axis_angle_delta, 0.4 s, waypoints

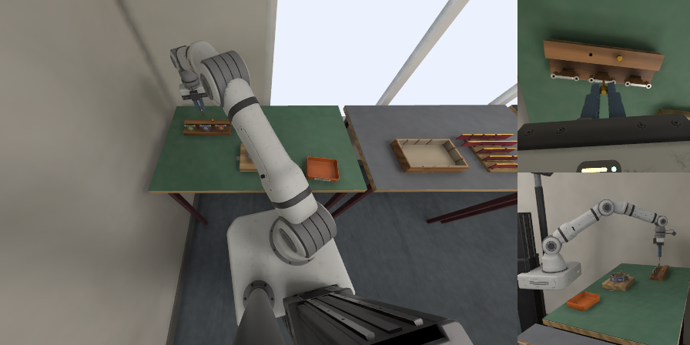R 708 264 140, -1 -1 -100, 0 -100 1, 11. Base. Camera -11 136 706, 49 -10 -87, -21 -98 0

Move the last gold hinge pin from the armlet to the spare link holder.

position: 3.4 2.3 -3.3; rotation: 0.42 -0.90 0.10 0.9; gripper: 0.0
base: 0.0 0.0 0.0
